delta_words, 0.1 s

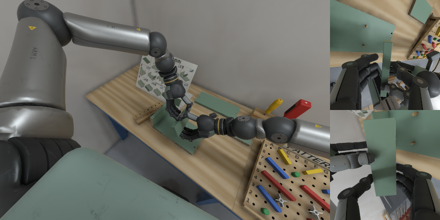R 70 451 285, -79 50 35, 35 84 -42, 45, tips 0 -33 144, 23 30 146, 0 30 147, -23 30 146. L 77 441 346, 33 85 -40, 81 -47 -34, 32, tips 0 26 145, 23 -24 147, 0 -24 147, -23 -24 147. Base. Camera 636, 0 77 64, 100 0 0

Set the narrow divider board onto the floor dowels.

R right 0 close 14t500538484i500477493m500477493r500477493 L right 4 down 11 near 5 close 9t500495500i500505500m500505500r500505500 B500500500
